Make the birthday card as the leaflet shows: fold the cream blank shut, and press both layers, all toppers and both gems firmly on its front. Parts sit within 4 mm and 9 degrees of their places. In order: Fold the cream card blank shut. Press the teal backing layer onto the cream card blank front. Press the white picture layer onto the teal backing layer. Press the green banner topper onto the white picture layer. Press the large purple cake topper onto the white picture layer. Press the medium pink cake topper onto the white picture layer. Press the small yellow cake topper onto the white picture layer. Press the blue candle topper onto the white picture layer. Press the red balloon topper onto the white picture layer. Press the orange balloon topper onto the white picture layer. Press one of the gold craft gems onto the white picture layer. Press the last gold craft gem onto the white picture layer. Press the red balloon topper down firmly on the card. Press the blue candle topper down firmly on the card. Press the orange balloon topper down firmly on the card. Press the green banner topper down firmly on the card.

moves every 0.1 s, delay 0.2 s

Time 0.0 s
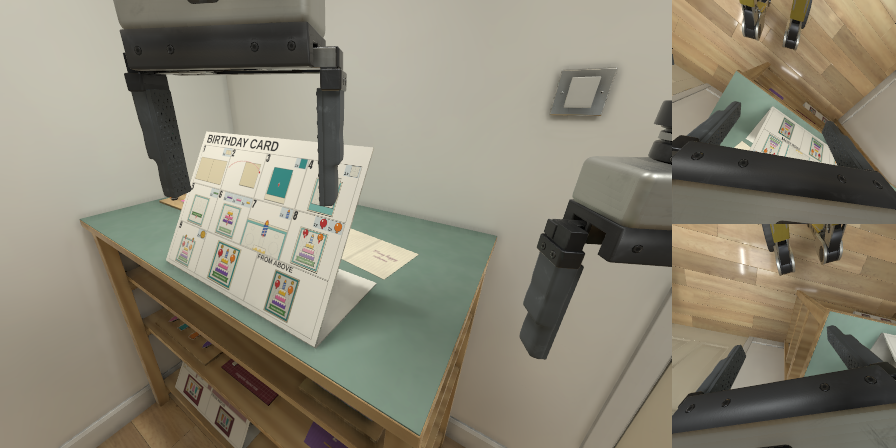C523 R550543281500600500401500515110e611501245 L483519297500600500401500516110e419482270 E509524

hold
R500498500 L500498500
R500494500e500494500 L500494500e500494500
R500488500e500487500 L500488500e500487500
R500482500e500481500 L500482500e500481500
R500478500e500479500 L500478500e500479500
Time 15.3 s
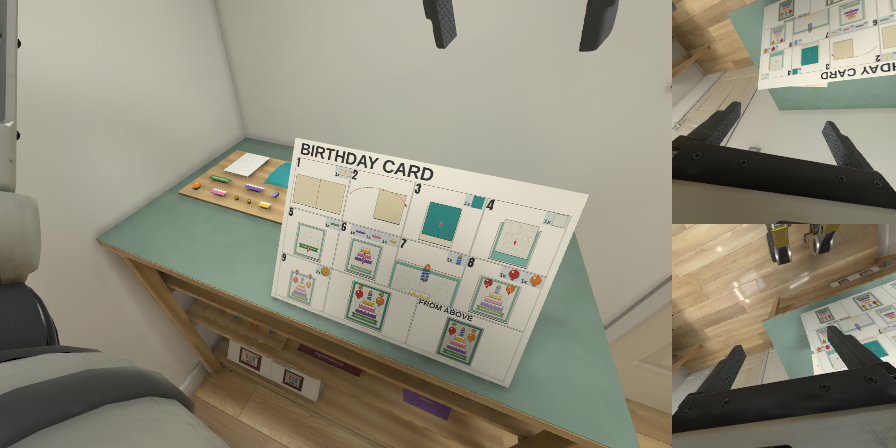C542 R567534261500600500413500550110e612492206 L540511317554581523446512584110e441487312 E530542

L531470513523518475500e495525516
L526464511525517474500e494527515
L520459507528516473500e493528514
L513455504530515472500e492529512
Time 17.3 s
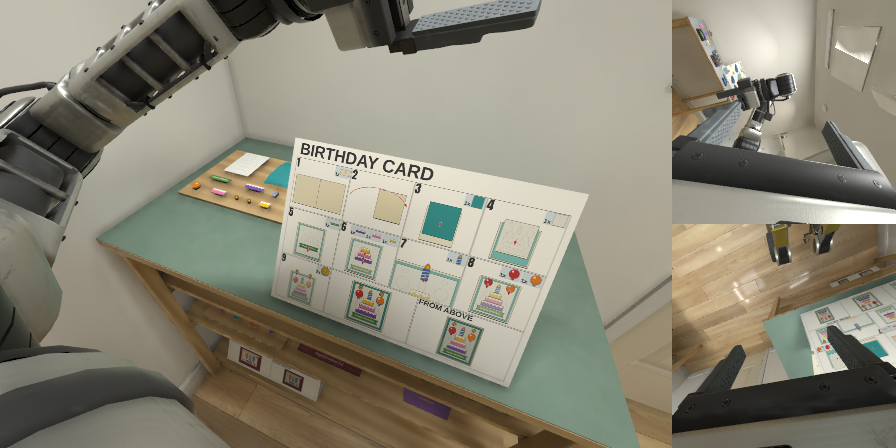C542 R567534261500600500413500550110e612492206 L522500293580489441463414466110e415540317 E530542

L476578507534503518500e484507488
L473575513532503520500e485505489
L469571519529502522500e486504489
L465565522527502523500e488503490
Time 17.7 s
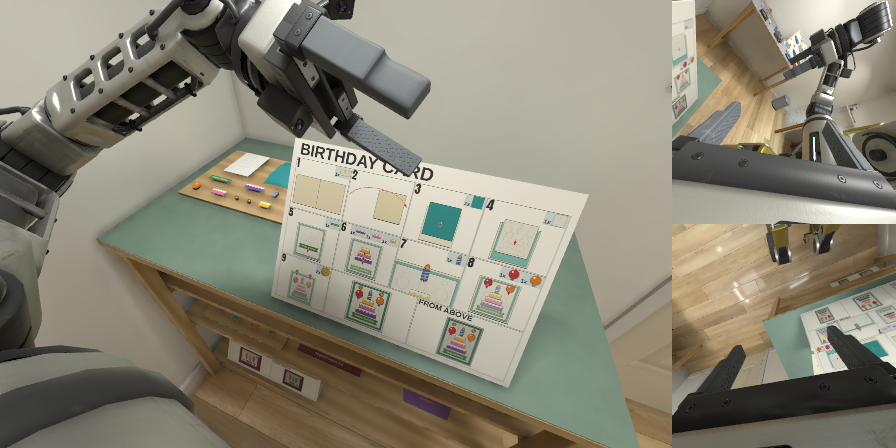C542 R567534261500600500413500550110e612492206 L510536296572544446482437424110e408543312 E530542

L462557525524501523500e489501490
L459549526522500524500e490499491
L458542526520500524500e492500493
L458534525517500522500e493500493
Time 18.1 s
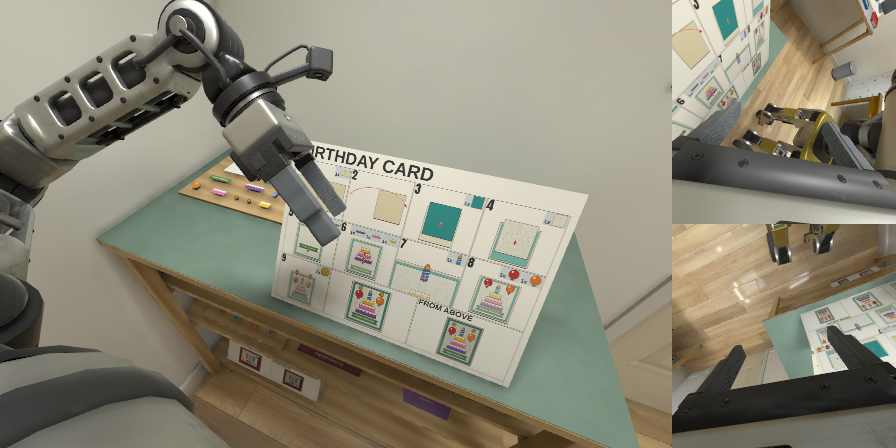C542 R567534261500600500413500550110e612492206 L493560307549581467499463407110e402544307 E530542

L459527524515499521500e493499493
L461520521513498520500e493498494
L465515518511498518500e496499496
L469511515510499516500e495499496
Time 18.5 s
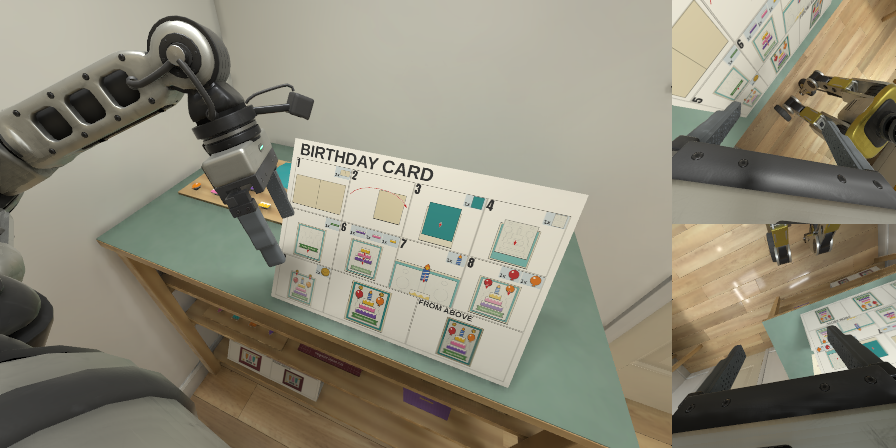C542 R567534261500600500413500550110e612492206 L476571316523596487508484402110e399542304 E530542

L473507513508499513500e498498497
L477504510506498511500e497499497
L482503507505498509500e498499498
L488502505504499506500e500500499
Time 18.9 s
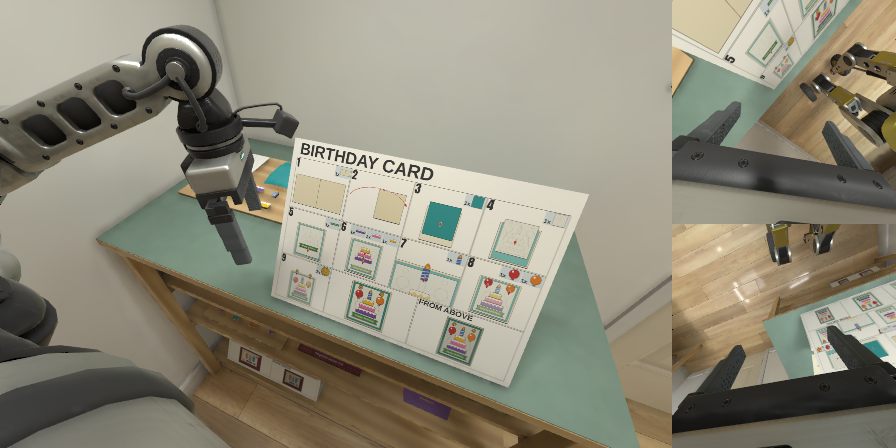C542 R567534261500600500413500550110e612492206 L466573321506600496512496401110e397542302 E530542

L493500503502500504500
L497500501
hold
hold
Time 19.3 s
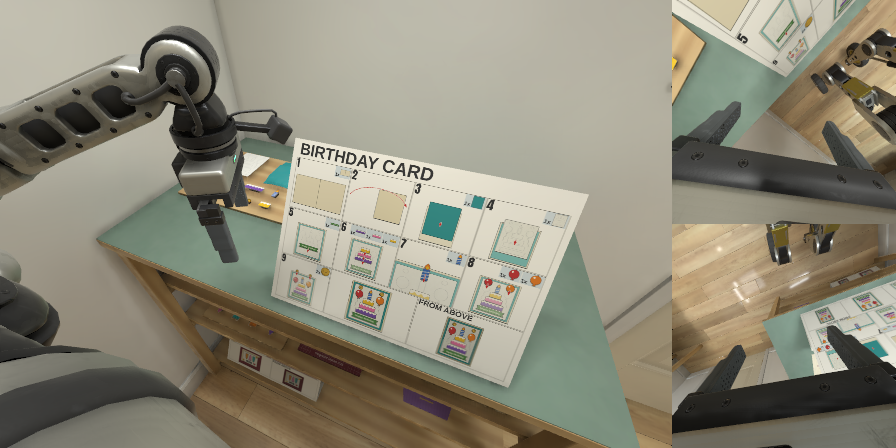C542 R567534261500600500413500550110e612492206 L462574322500600500513500401110e397542302 E530542

L502500504497501496460
L504500509494502492460
L506500514491503489460
L508500518489505486490
L509500521487506483500
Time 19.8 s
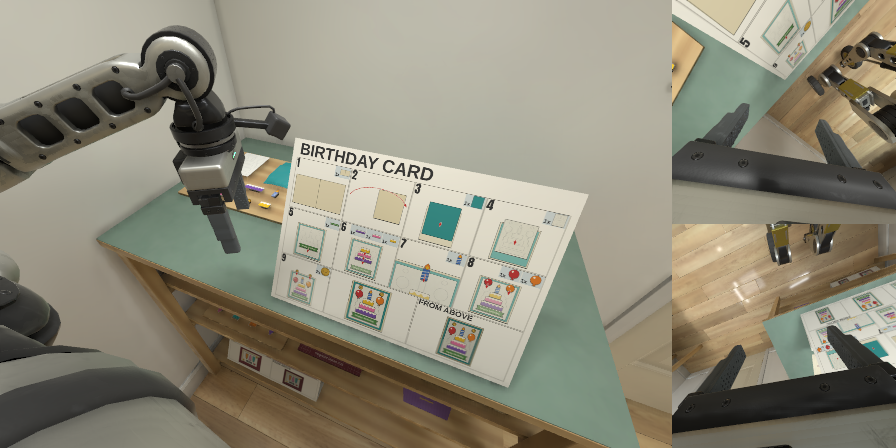C542 R567534261500600500413500550110e612492206 L463574325507600494510494401065e396541301 E530542

L509500522487505482500
L509499522487505482500
L509498522486506482500
L509498521486506482500e519516514
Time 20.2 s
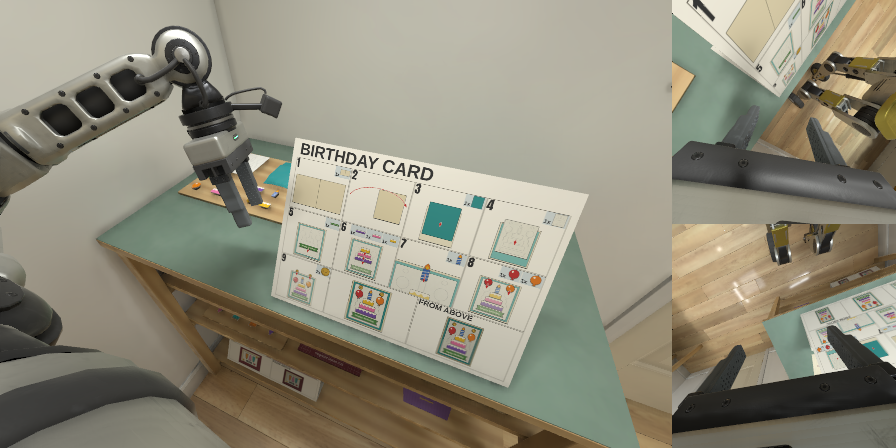C542 R567534261500600500413500550110e612492206 L467574334530592475499474404064e399547303 E530542

L508498521486506482500e519508515
L507497522487505482500e521504517
L508498521487505483500e524504517
L514506509489504486500e519508511
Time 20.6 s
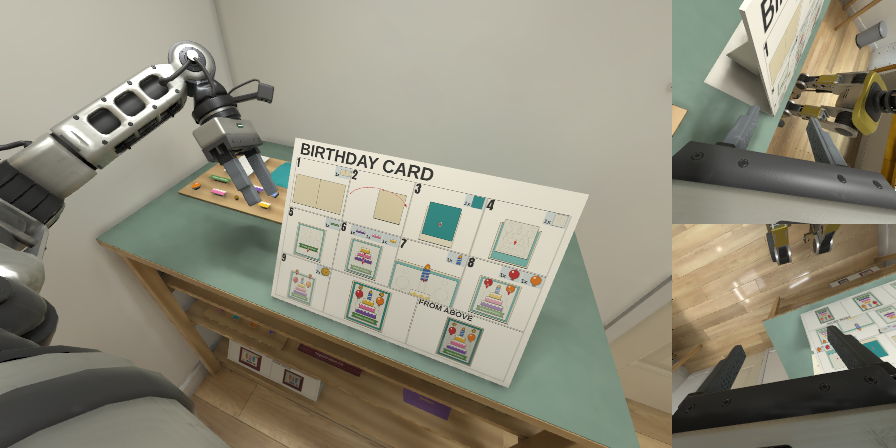C542 R567534261500600500413500550110e612492206 L470572344552570451478456413064e408551310 E530542

L521514496493503491500
L522519486497501496500
L519517483499500498500
L514514485
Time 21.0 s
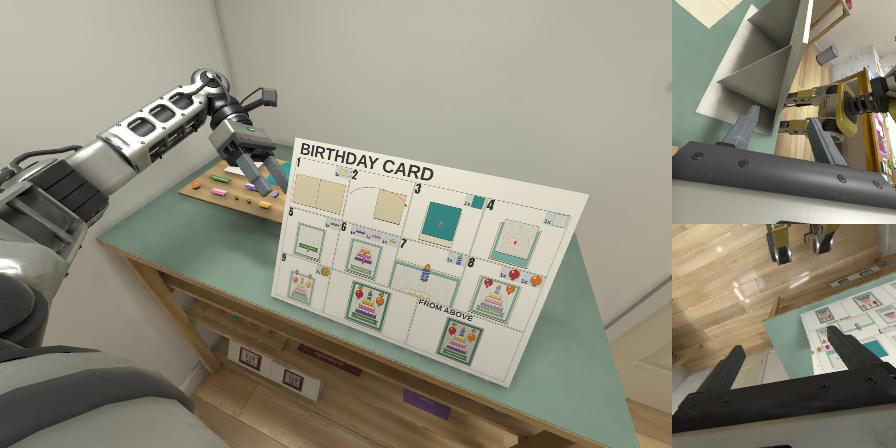C542 R567534261500600500413500550110e612492206 L477576345558556441467450420064e414556313 E530542

L510509490500500500460
L505504495500500500460
L501502498500500500460
L500500500500499500468
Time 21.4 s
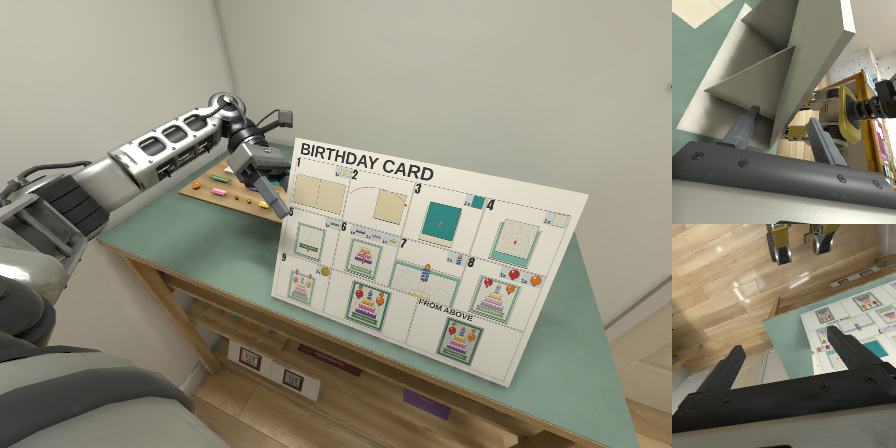C542 R567534261500600500413500550110e612492206 L483581340559555441467450420047e412558311 E530542

hold
L500499500500500500500
hold
hold
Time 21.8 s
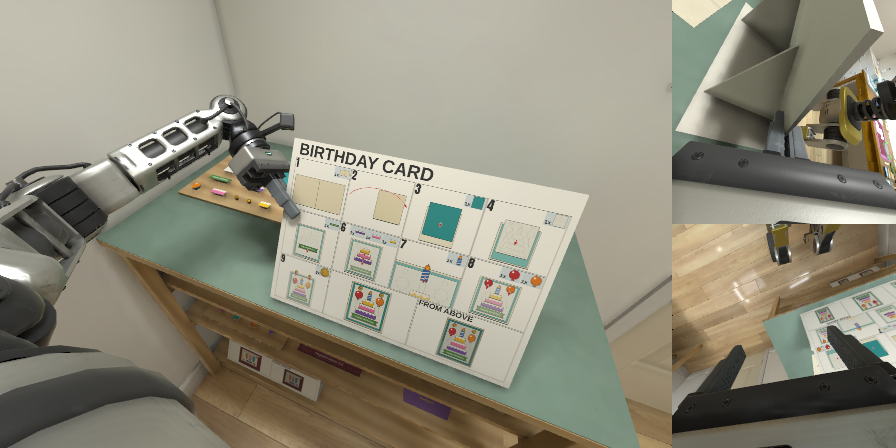C542 R567534261500600500413500550110e612492206 L483582339559556441467450420003e412558311 E530542

L506500497
L514500494
L523500489
L530499486
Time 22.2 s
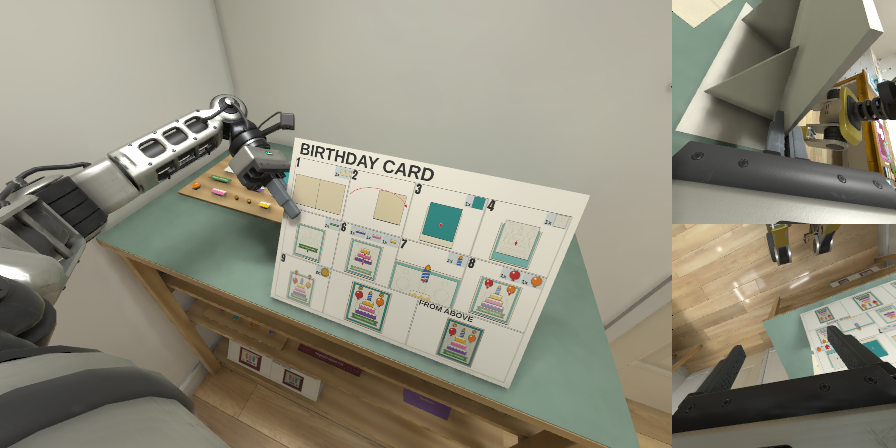C542 R567534261500600500413500550110e612492206 L484581339559556441467450420003e413558311 E530542

L538499483
L544499480
L547500478
L547500478
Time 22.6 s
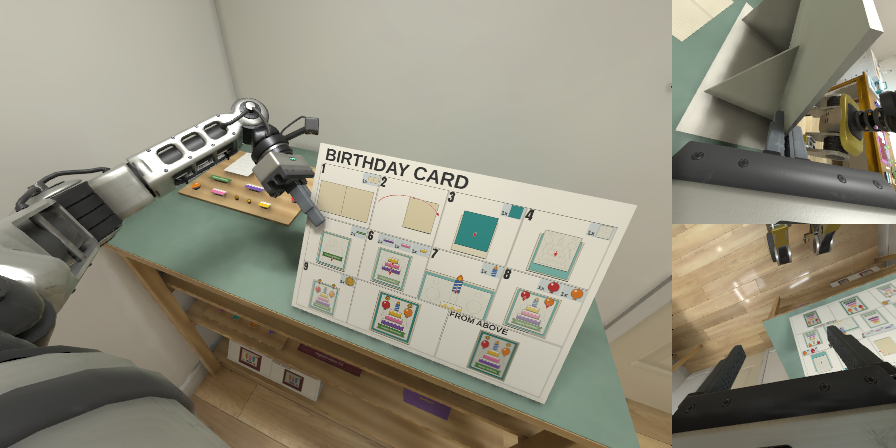C542 R567534261500600500413500550110e612492206 L499581333559556441468450420003e418562313 E530542

L547499479
L547499479
L548499478
L547500478
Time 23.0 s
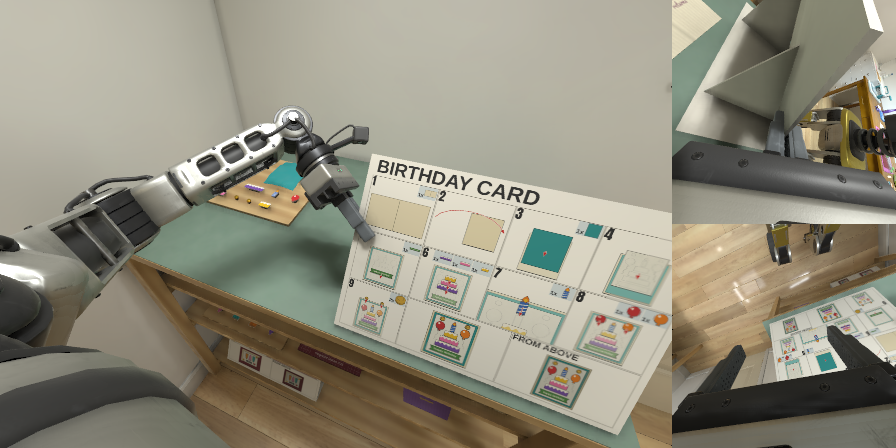C542 R567534261500600500413500550110e612492206 L519581323559556441468450420003e430566316 E530542

L541500481
L534500485
L525499489
L517499492
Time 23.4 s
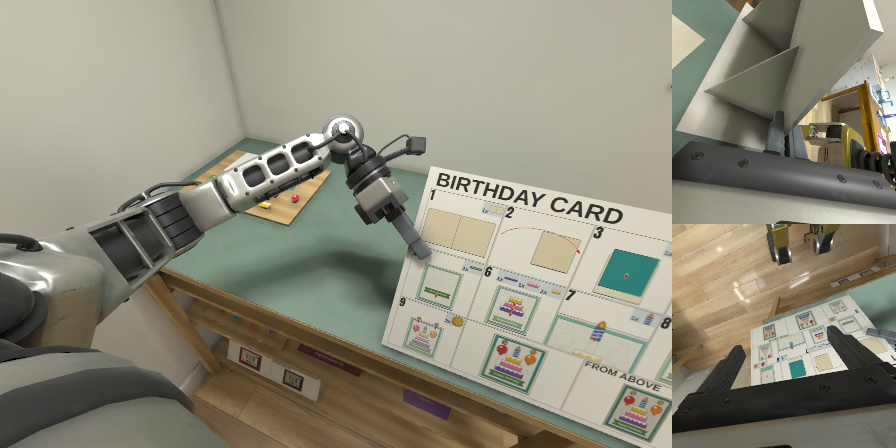C542 R567534261500600500413500550110e612492206 L538581315559556441467450420003e443569318 E530542

L508499496
L502499499500500499540
L500500500500500499540
L500500500500500499540
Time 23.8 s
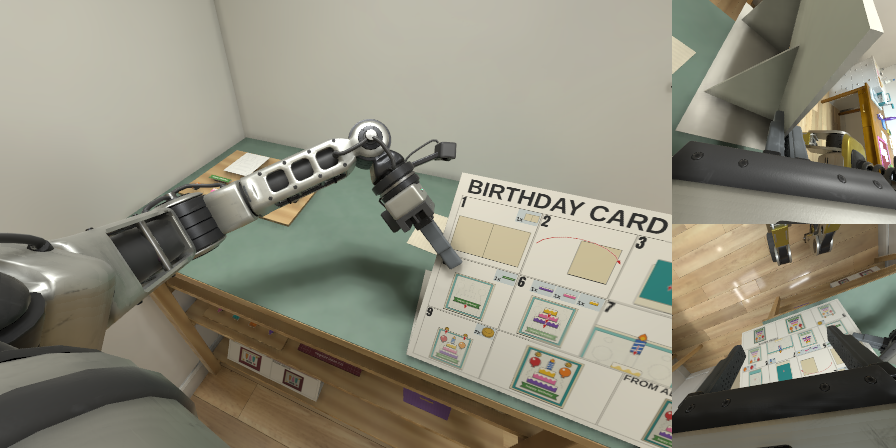C542 R567534261500600500413500550110e612492206 L544581312559556441467450420003e447569319 E530542

L500500500499500500512
L499499502
L493493508500500500500
L485486515
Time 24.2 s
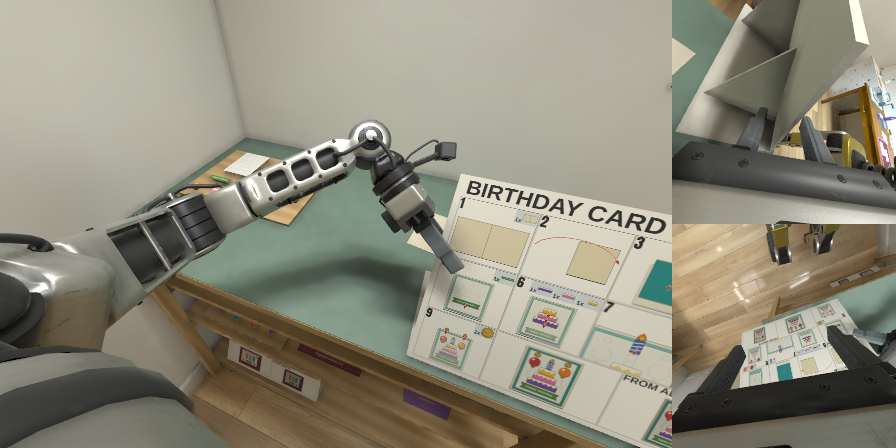C542 R567534261500600500413500550110e612492206 L544581312559555441467450420044e447569319 E530542

L478480524
L476480531501499501526
L487494540505495503500
L501513545509490505500
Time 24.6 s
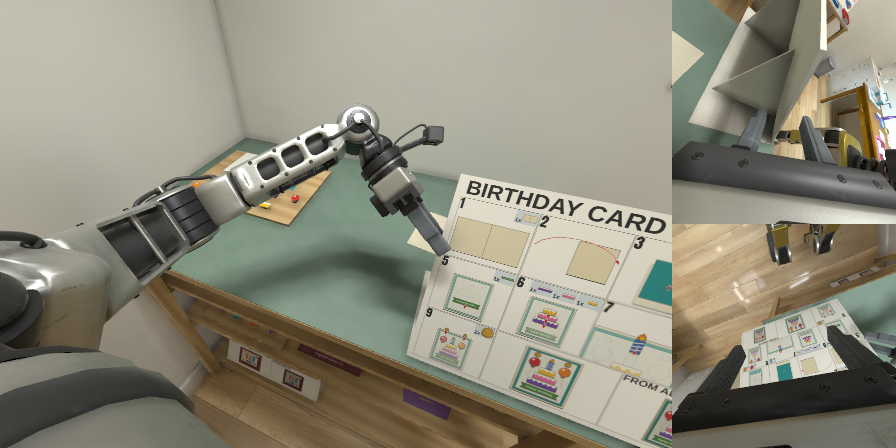C542 R567534261500600500413500550110e612492206 L537575320559556442467450420058e443564321 E530542

L511525547511487506500
L514528548512486507500
L518529546513486507500
L523529542514485507500
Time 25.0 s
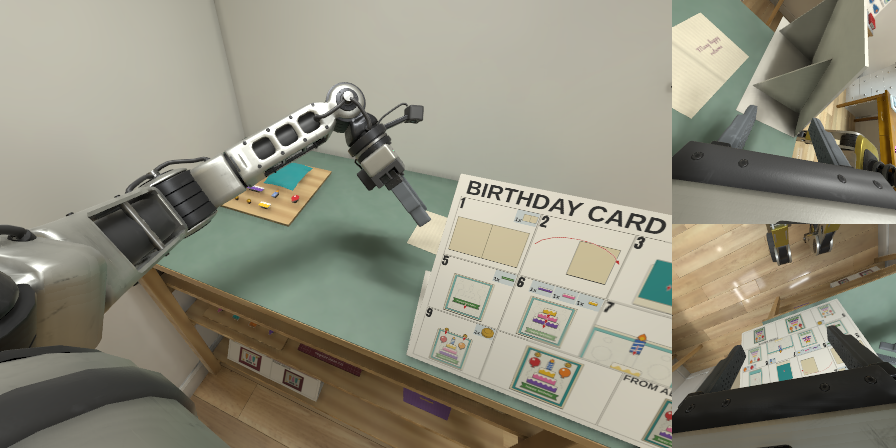C542 R567534261500600500413500550110e612492206 L537580339562566458484459410070e446561323 E530542

L530529536514485507500
L536528530514485507500
L541526523513485507500
L543524518513485506500
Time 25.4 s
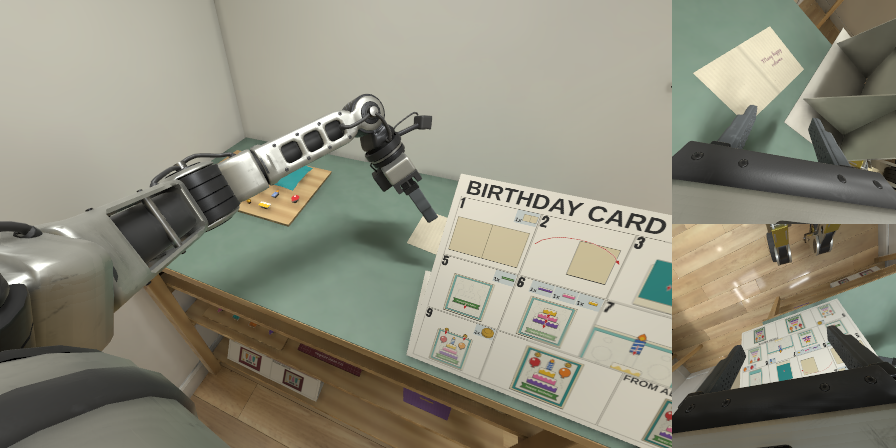C542 R567534261500600500413500550110e612492206 L550594358559580488509479403070e458559323 E530542

L539520514511487505500
L531516511509490504500
L523512508507493503500
L516508505505495502500
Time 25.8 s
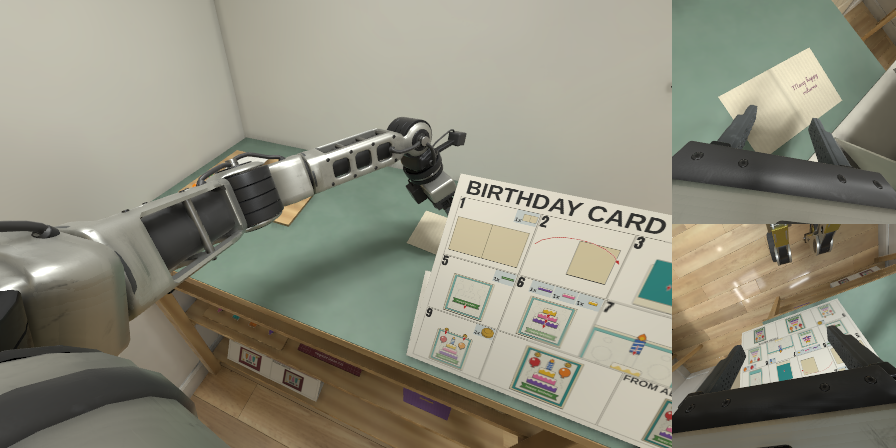C542 R567534261500600500413500550110e612492206 L564602364553584509527493404070e474558321 E530542

L508504502503497501500
L503501501
hold
hold
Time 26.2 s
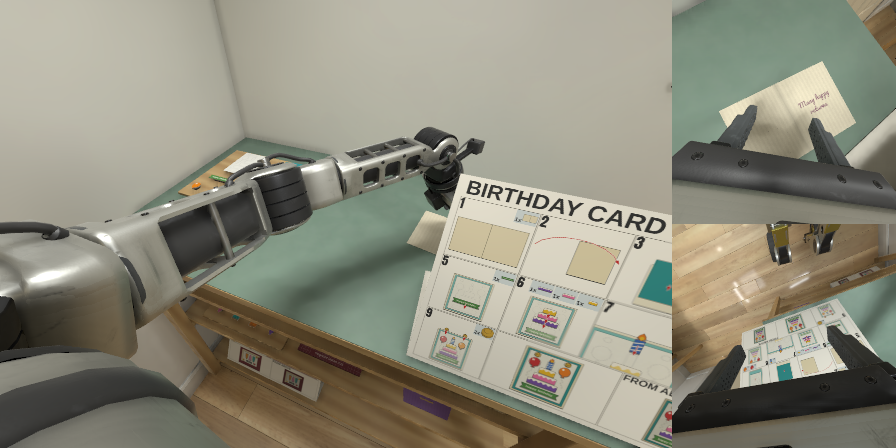C542 R567534261500600500413500550110e612492206 L569605366550585517533500406070e480557319 E530542

L503507500
L507515502
L510522503
L512524503500501500500
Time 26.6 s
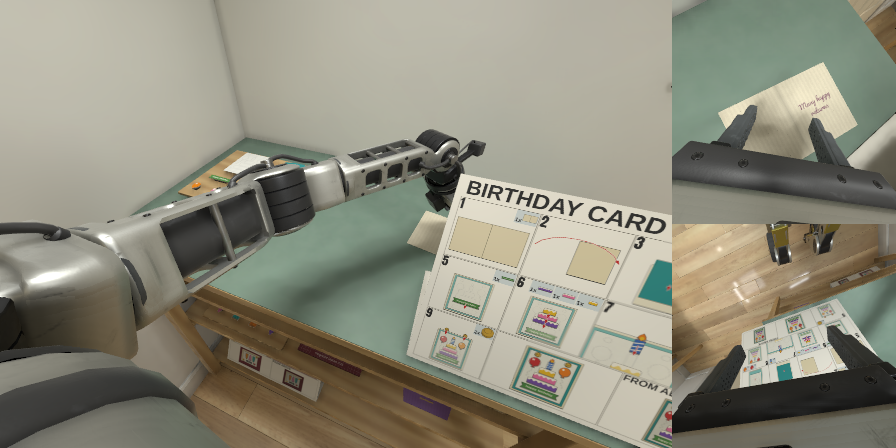C542 R567534261500600500413500550110e612492206 L571608366550585517533500406070e482557318 E530542

L510520503
L507514502
L503512502
L501512501
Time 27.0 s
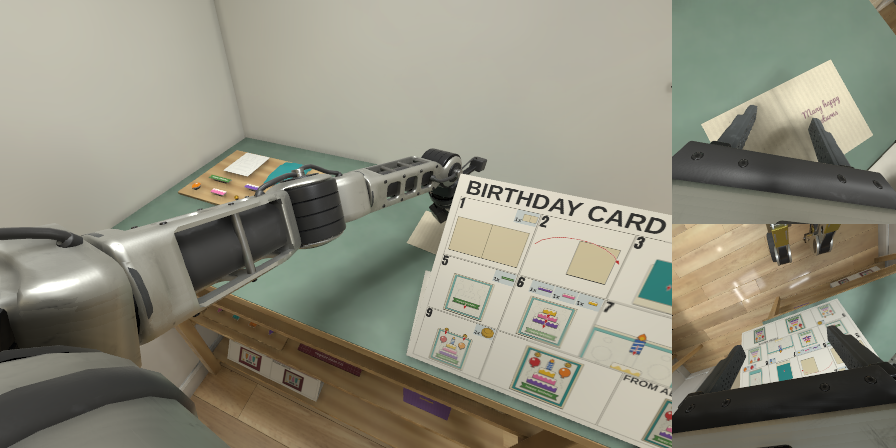C542 R567534261500600500413500550110e612492206 L575616367550585517532500405070e492557313 E530542

L500507500
hold
hold
L499505499
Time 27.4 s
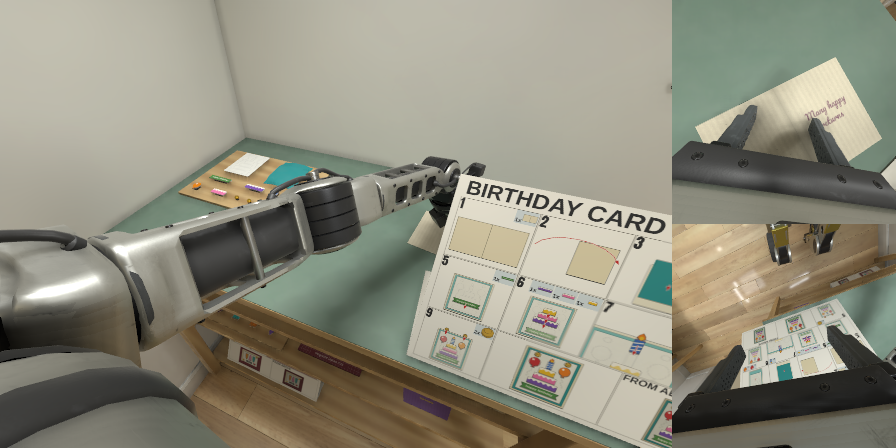C542 R567534261500600500413500550110e612492206 L575618368551584517532500405070e495557311 E530542

L499506499
L496506501
L492506502499499501500
L485507504499499502500
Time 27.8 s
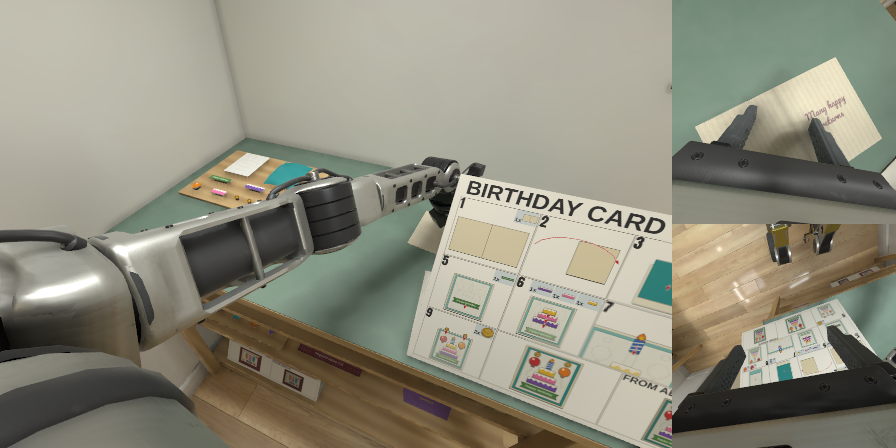C542 R567534261500600500413500550110e612492206 L575618368551584517532500405070e495557311 E530542

L479507506499498503500
L475507507
L471507509499497503500
L466507511498497503500
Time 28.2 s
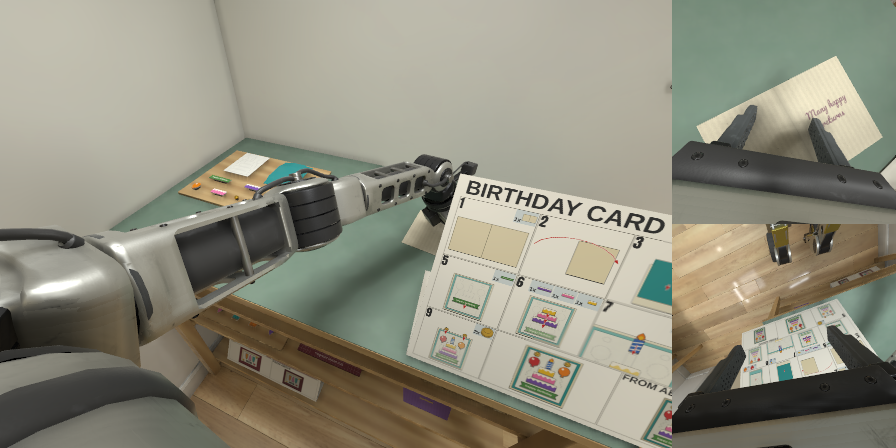C542 R567534261500600500413500550110e612492206 L569618370550585518533500406070e487560315 E530542

L463507512498497504500
L461507512499496504500
L462507512498496504500
L461507512498496503500
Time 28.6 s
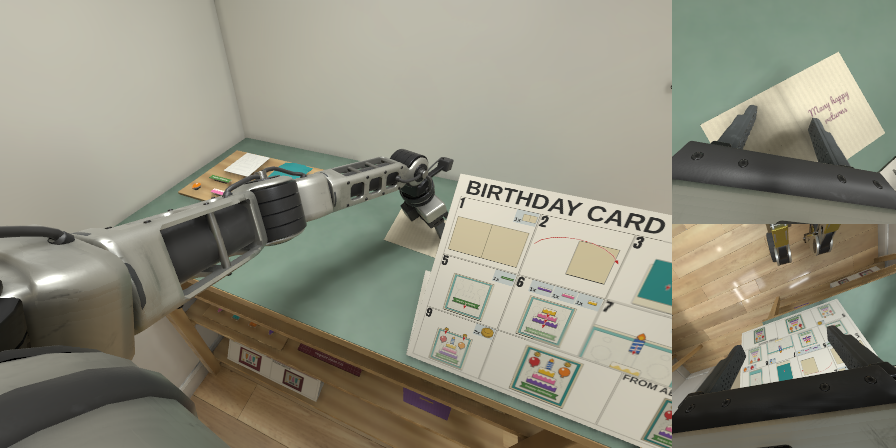C542 R567534261500600500413500550110e612492206 L556618374547586519538500407070e474562320 E530542

L461507511498497504500
L461507511498497504500
L461507510498498504500
L460507510498498504500
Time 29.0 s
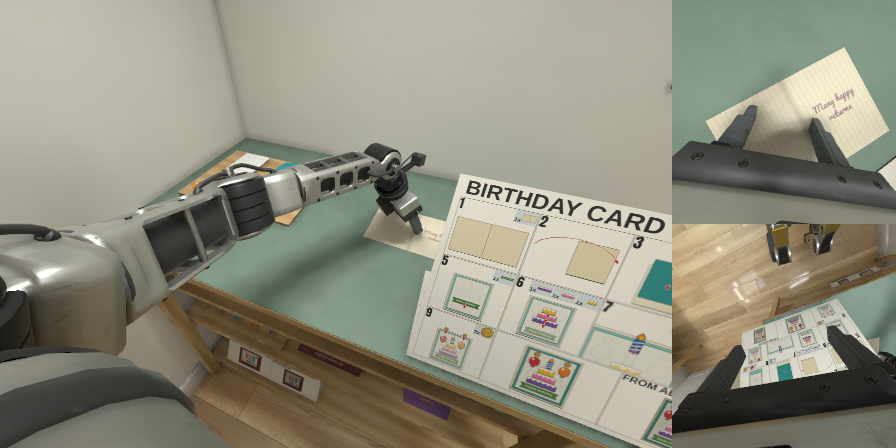C542 R567534261500600500413500550110e612492206 L542618379543588519541500409070e463562322 E530542

L460507510498498504500
L460507510498498504500
L461507509498498504500
L464507508498498505500
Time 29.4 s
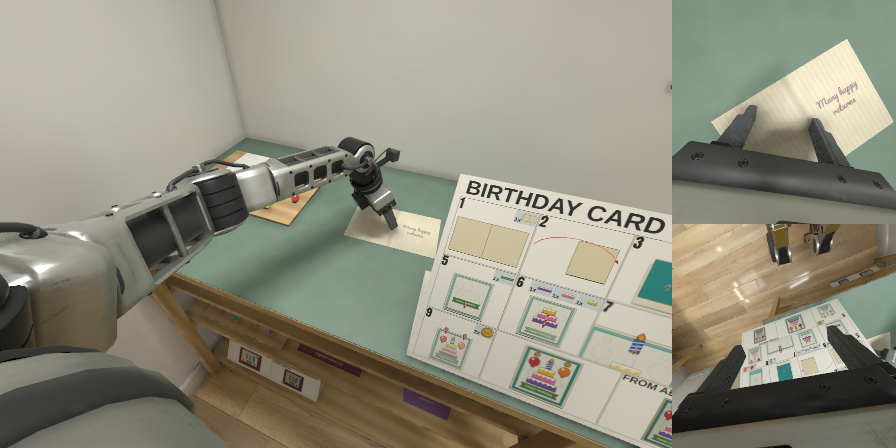C542 R567534261500600500413500550110e612492206 L527619383539590519544500410070e453561323 E530542

L467507507498498504500
L473507506498499504500
L479507505
L487507502
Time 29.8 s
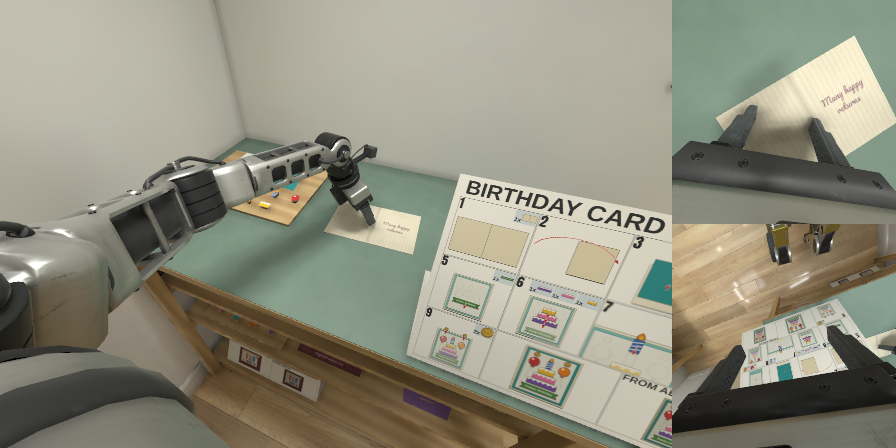C542 R567534261500600500413500550110e612492206 L515619386535592518545500411070e447560323 E530542

L493507500499499502500
hold
hold
L494507495
L491507490498500503500
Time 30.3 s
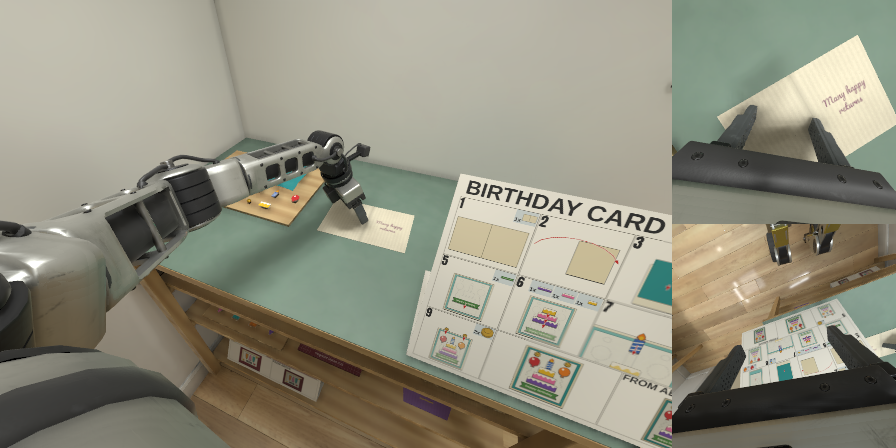C542 R567534261500600500413500550110e612492206 L513619387534592518546500411070e446560323 E530542

L488507484
L487507480498500504500e482506495
L485507474498500505500
L483507470497500505500
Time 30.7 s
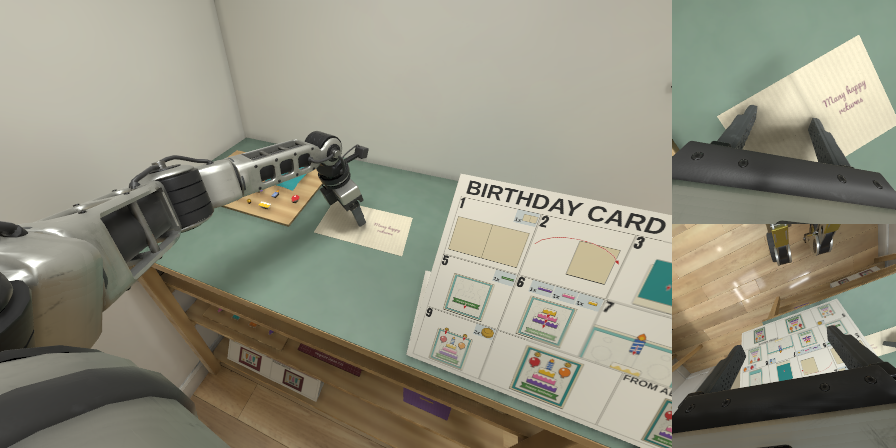C542 R567534261500600500413500550110e612492206 L509619382532593517546500411070e440561322 E530542

L480507467497501505500
L480508466497501505500
L480508465497501506500
L480507465497501506500
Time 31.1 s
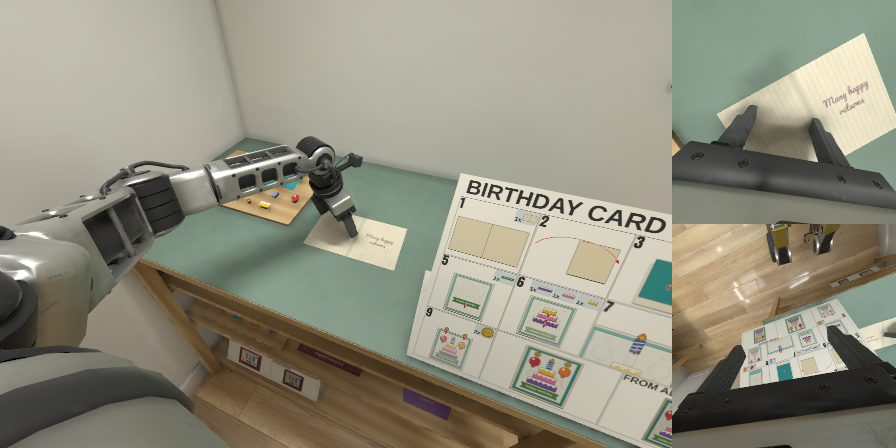C542 R567534261500600500413500550110e612492206 L503619371529595515545500411070e429560319 E530542

L480507465497500506500
L479507465497500505500
L478507466497501505500
L476507467497501506500
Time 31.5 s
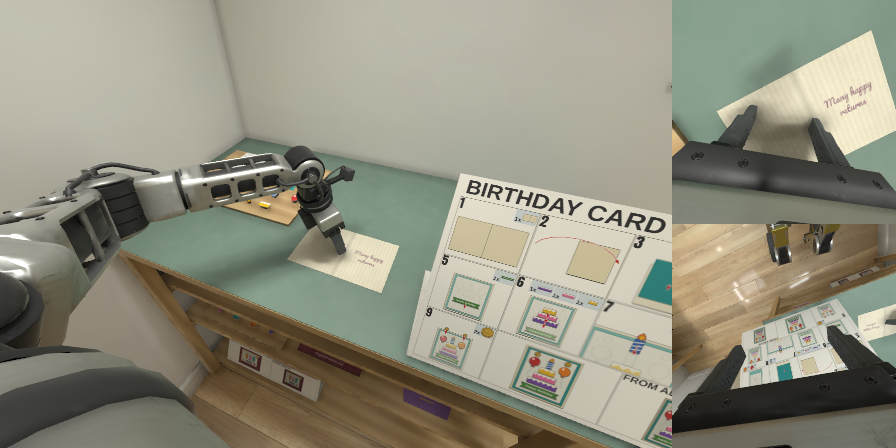C542 R567534261500600500413500550110e612492206 L496619358523597512545500411070e420559316 E530542

L473507471497501505500
L469507477497501505500
L464507484
R499501502500501500460 L461507490
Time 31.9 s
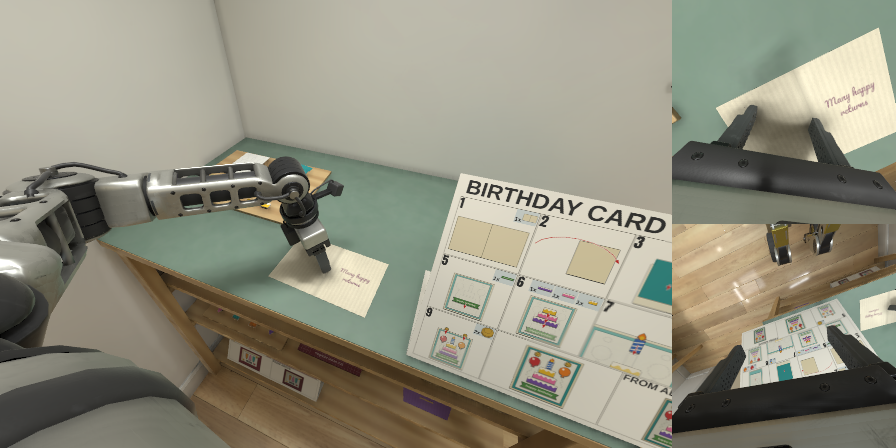C542 R567534261500600500413500550110e612492206 L487619346518598509544500410070e411555311 E530542

R494505507501507502460 L460507495498500503500
R488511513502514503466 L459507496
R482518521504523506500 L460507497
R476522527505531508500 L461507497499500503500
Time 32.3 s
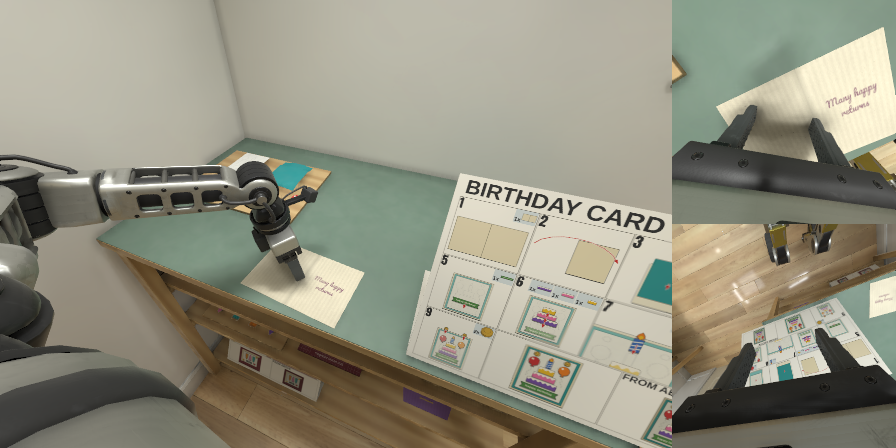C542 R566536263498600501417498556062e611492208 L473619343516598508544500410070e401548305 E530542

R473526531504536510500e493495519 L465507497
R471528534503537512500e492494521 L469507497498500503500
R471528534503537513500e491496523 L476507498
R471528534502538514500e491498524 L482506497
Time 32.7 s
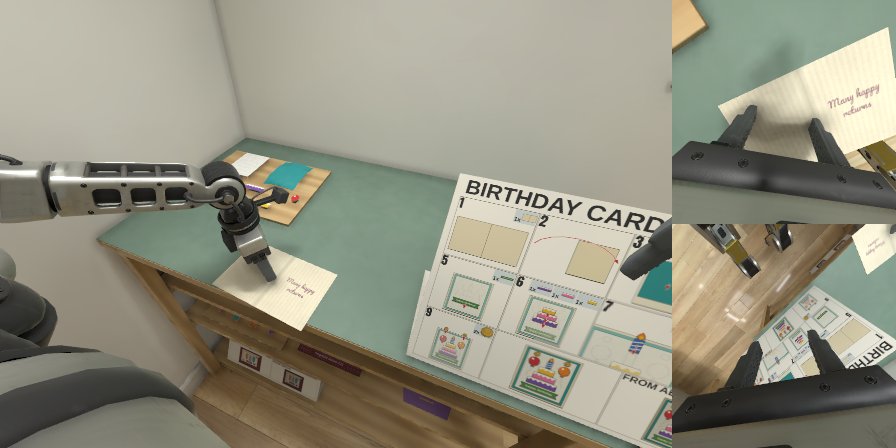C542 R556546274488599510451486586062e609490216 L459619343515599507543500410070e394541300 E530542

R471527534500538516500e489499526 L488504498
R470527534499537517500e487499527 L493500498
R471527533498536517500 L497492498
R472527532498535518500 L499485499500500500460
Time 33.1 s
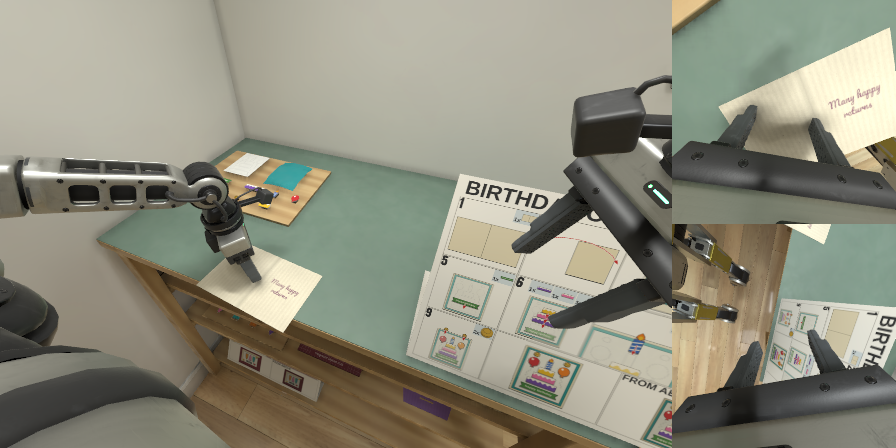C542 R542559290474594521514482597062e604490227 L453619342513599506543500410070e393539298 E530542

R476523528498530517500 L503484500502496496460
R480518522497524514500 L506489500505492493460
R486512517498517510500 L509490500508489489478
R491509511499511507500 L510489501510486487500
